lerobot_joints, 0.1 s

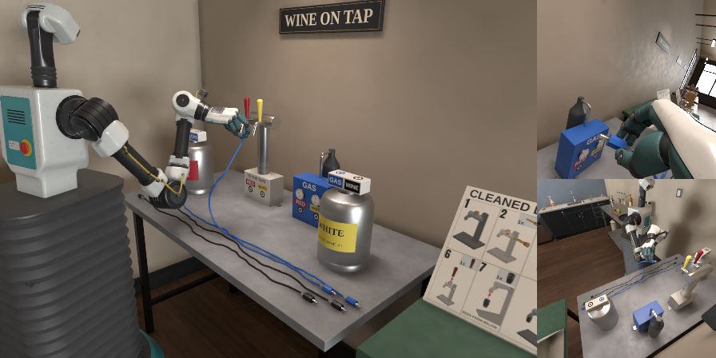R joints 34 14 126 -48 -106 53, 431 -425 1083, 44 -40 -80, 3 -89 46, 10, tips 15 35 124, 24 61 126, 6 58 125, -10 43 56, -22 42 51. Torso joints 282. Base. Camera -693 -1125 1363, 84 45 -32, 47 -88 1
{"j1.pos": 33.6, "j2.pos": 14.0, "j3.pos": 125.9, "j4.pos": -47.9, "j5.pos": -106.2, "j6.pos": 52.6, "grip.pos": 10, "thumb_x.pos": 14.6, "thumb_y.pos": 34.8, "thumb_z.pos": 124.0, "index_x.pos": 23.9, "index_y.pos": 60.7, "index_z.pos": 125.6, "middle_x.pos": 6.0, "middle_y.pos": 58.3, "middle_z.pos": 124.5, "ring_x.pos": -9.9, "ring_y.pos": 43.1, "ring_z.pos": 55.6, "little_x.pos": -21.8, "little_y.pos": 41.9, "little_z.pos": 50.6, "t1.pos": 282.0, "forward.pos": 0.0, "left.pos": 0.0, "turn_left.pos": 0.0}

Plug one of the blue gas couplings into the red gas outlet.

{"j1.pos": 27.9, "j2.pos": 20.9, "j3.pos": 121.2, "j4.pos": -41.5, "j5.pos": -106.5, "j6.pos": 64.6, "grip.pos": 0, "thumb_x.pos": 16.7, "thumb_y.pos": 49.8, "thumb_z.pos": 119.1, "index_x.pos": 22.3, "index_y.pos": 51.9, "index_z.pos": 122.7, "middle_x.pos": 5.5, "middle_y.pos": 53.0, "middle_z.pos": 122.6, "ring_x.pos": -10.0, "ring_y.pos": 43.3, "ring_z.pos": 55.5, "little_x.pos": -21.1, "little_y.pos": 41.1, "little_z.pos": 51.3, "t1.pos": 282.0, "forward.pos": 0.0, "left.pos": 0.0, "turn_left.pos": 0.0}
